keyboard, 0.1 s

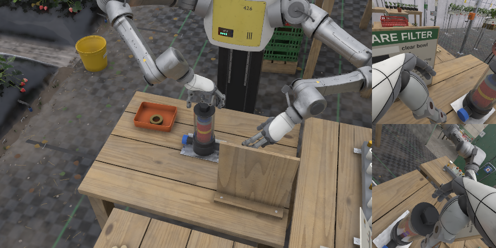R 44 926 963, 0 100 0, 100 0 -4, 95, tips 10 -5 134, 27 107 135, 8 107 135, -12 45 65. L 217 984 854, -55 76 34, 53 0 85, 85, tips 10 0 134, 25 -101 136, 7 -101 135, -11 -44 71. Base. Camera 1186, -2 73 68, 100 2 0

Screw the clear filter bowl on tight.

R> r19 z5 ring 1 -1 1
